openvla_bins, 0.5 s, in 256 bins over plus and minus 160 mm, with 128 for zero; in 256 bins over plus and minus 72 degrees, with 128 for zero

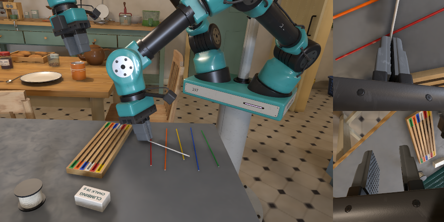R -257 -181 682, 24 93 29, 89 -9 -45, 30. L -60 64 623, 23 94 26, -52 34 -78, 2. Camera 339, 5 -91 -42

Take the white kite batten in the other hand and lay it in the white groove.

166 177 97 121 121 99 82 125 92 127 115 147 148 1
